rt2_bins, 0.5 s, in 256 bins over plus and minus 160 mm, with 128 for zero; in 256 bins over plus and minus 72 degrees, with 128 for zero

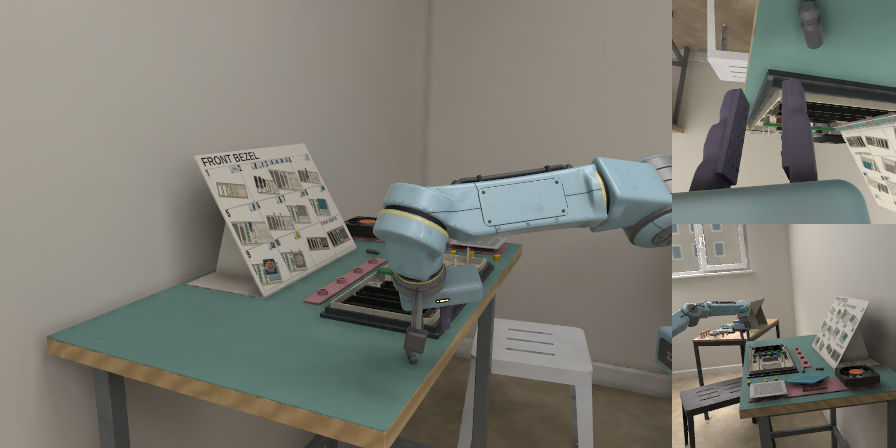R 685 170 56, -15 -48 -86, 99 -3 -15, 25. Base. Camera 806 896 352, 0 -98 -21, -100 0 0

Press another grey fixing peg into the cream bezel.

0 144 134 121 111 115 137 168 128 128 128
